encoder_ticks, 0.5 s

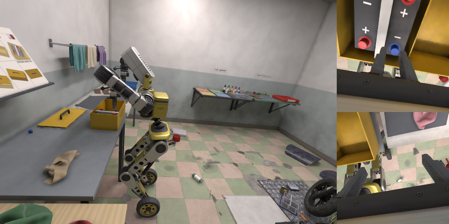R joints 169 76 -126 123 -51 115 -130, 253 -321 1081, 0 0 -100, 0 -100 0, 110. L joints 128 14 -101 117 -57 74 93, 278 -8 975, 1 0 -100, -4 -100 0, 26. Torso joints 318. Base. Camera 70 1156 1400, -17 -92 -35, -98 13 13
3972,2911,619,3448,1463,3358,572,110,3508,2202,904,3376,1404,2893,3103,26,318,0,0,2048

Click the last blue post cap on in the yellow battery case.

3972,2911,619,3448,1463,3358,572,110,3520,2323,842,3371,1310,2913,2991,30,318,0,0,2048
